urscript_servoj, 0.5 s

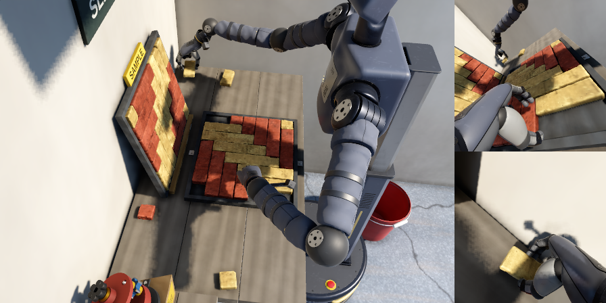R joints 39 35 -12 49 49 -56 -26, 650 -478 50, -2 -1 -100, 99 11 -2, 44, tips 15 17 124, 24 75 126, 6 75 125, -10 40 61, -21 40 55. L joints 30 70 -76 123 82 -23 -41, 313 157 54, 2 -19 -98, -27 94 -19, 57, tips 15 -10 124, 24 -82 125, 7 -83 126, -10 -40 62, -21 -39 57. Torso joints 799. Base. Camera 327 996 1176, 6 -66 -75, -99 -12 2
servoj([0.6821, 0.6142, -0.2014, 0.8482, 0.8549, -0.9741, -0.4591]) # right
rq_move(139) # right
set_thumb([0.015, 0.017, 0.124]) # right
set_index([0.024, 0.075, 0.126]) # right
set_middle([0.006, 0.075, 0.125]) # right
set_ring([-0.010, 0.040, 0.061]) # right
set_little([-0.021, 0.040, 0.055]) # right
servoj([0.5290, 1.2264, -1.3263, 2.1457, 1.4372, -0.4041, -0.7121]) # left
rq_move(103) # left
set_thumb([0.015, -0.010, 0.124]) # left
set_index([0.024, -0.082, 0.125]) # left
set_middle([0.007, -0.083, 0.126]) # left
set_ring([-0.010, -0.040, 0.062]) # left
set_little([-0.021, -0.039, 0.057]) # left
set_torso([0.799])
set_base([0.000, 0.000, 0.0000])

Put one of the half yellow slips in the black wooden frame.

servoj([0.4724, 0.6524, -0.2213, 1.2375, 1.1051, -1.1792, -0.7820]) # right
rq_move(178) # right
set_thumb([0.019, 0.059, 0.110]) # right
set_index([0.022, 0.054, 0.120]) # right
set_middle([0.006, 0.055, 0.118]) # right
set_ring([-0.010, 0.041, 0.057]) # right
set_little([-0.021, 0.040, 0.053]) # right
servoj([0.5717, 1.1387, -1.1457, 1.9258, 1.0949, -0.4958, -0.0275]) # left
rq_move(106) # left
set_thumb([0.015, -0.011, 0.124]) # left
set_middle([0.007, -0.082, 0.125]) # left
set_ring([-0.010, -0.040, 0.066]) # left
set_little([-0.022, -0.039, 0.059]) # left
set_base([0.000, 0.000, 0.0003])
